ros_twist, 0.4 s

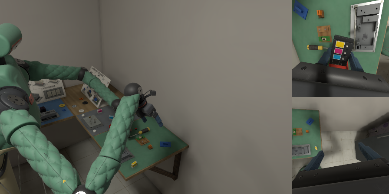R 719 -408 495, 48 -12 -87, 32 -90 30, 110. L 721 31 144, 23 -6 -97, -97 6 -24, 53. Base. Camera 285 -1253 1177, 37 79 -49, 92 -40 4

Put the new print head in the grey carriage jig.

right_twist: {linear: {x: 0.000, y: -0.001, z: 0.000}, angular: {x: 0.00, y: 0.00, z: 0.00}}
right_gripper: {position: 0.110}
left_twist: {linear: {x: -0.173, y: -0.125, z: -0.066}, angular: {x: 0.06, y: 0.46, z: 0.55}}
left_gripper: {position: 0.043}
cmd_vel: {linear: {x: 0.000, y: 0.000}, angular: {z: 0.000}}
